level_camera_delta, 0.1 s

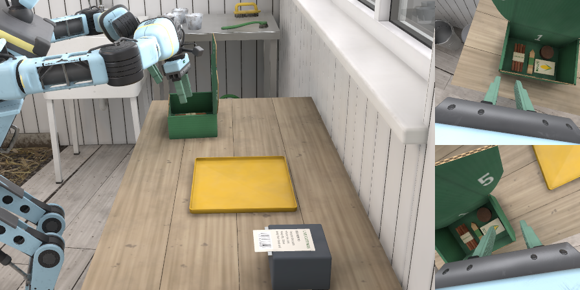R -113 522 1602, 21 98 -5, -22 0 -98, 52. L -220 525 1821, 45 89 3, 4 1 -100, 30. Base. Camera 669, -1 40 92, 100 3 0

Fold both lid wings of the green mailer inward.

R500499499500499499500 L501498501500501500500
